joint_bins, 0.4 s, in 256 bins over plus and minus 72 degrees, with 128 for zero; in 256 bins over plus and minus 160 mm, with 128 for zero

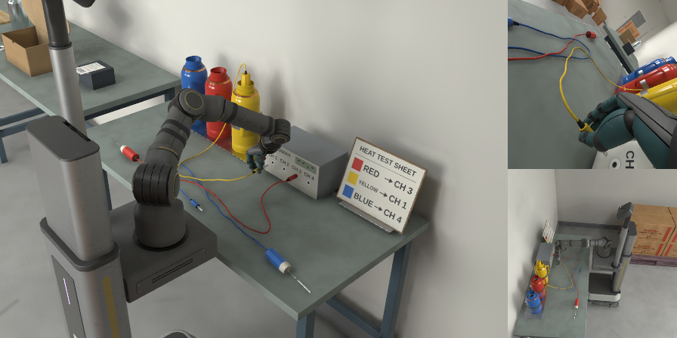R joints -41 63 -55 84 -89 -80 46, 527 145 53, 11 1 -99, -7 100 0, 9, tips 13 28 104, 18 50 106, 3 50 105. Torso joints 468. Base. Camera -561 -1078 1083, 56 64 -53, 75 -66 1

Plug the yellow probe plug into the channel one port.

130 130 128 123 130 131 133 0 128 128 128 128 128 128 128 128 128 128 128 128 128
